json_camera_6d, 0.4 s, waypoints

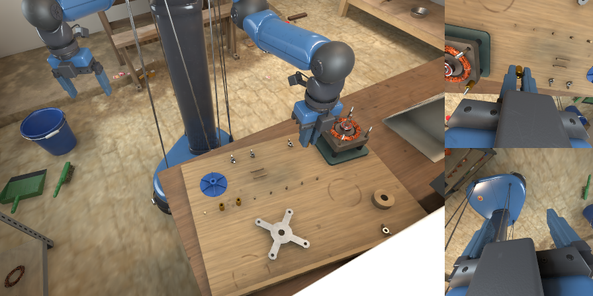R -386 -167 738, 6 61 79, -100 6 3, 94. L 219 -22 648, 6 62 78, -96 26 -14, 13. Base. Camera 635, -6 -61 -79
{"right": {"position": [-0.386, -0.167, 0.738], "rotation": [0.026, 0.786, -0.617, -0.998, 0.060, 0.034], "gripper": 0.094}, "left": {"position": [0.219, -0.022, 0.648], "rotation": [0.290, 0.740, -0.606, -0.955, 0.262, -0.136], "gripper": 0.013}, "base": [0.000, 0.000, 0.000]}

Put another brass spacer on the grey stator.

{"right": {"position": [-0.386, -0.167, 0.738], "rotation": [0.026, 0.786, -0.617, -0.998, 0.060, 0.034], "gripper": 0.094}, "left": {"position": [0.330, -0.118, 0.667], "rotation": [0.290, 0.743, -0.604, -0.955, 0.266, -0.131], "gripper": 0.009}, "base": [0.000, 0.000, 0.000]}
